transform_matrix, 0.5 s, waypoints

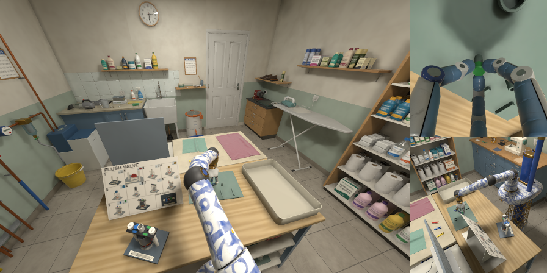R 645 -78 871, 0 1 -100, 6 -100 -1, 14, tips 0 -15 147, 13 7 147, -13 8 147. Base. Camera 28 128 1624, 83 -22 -51, -25 -97 0
matrix: 0.998 0.057 -0.004 0.645 0.057 -0.998 0.007 -0.078 -0.004 -0.007 -1.000 0.871; gripper: 0.014; thumb: 0.000 -0.015 0.147; index: 0.013 0.007 0.147; middle: -0.013 0.008 0.147
base: 0.000 0.000 0.000

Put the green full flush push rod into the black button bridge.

matrix: 0.998 0.066 -0.004 0.642 0.066 -0.998 0.007 -0.074 -0.004 -0.008 -1.000 0.908; gripper: 0.000; thumb: 0.000 -0.004 0.141; index: -0.001 0.000 0.139; middle: 0.000 0.000 0.138
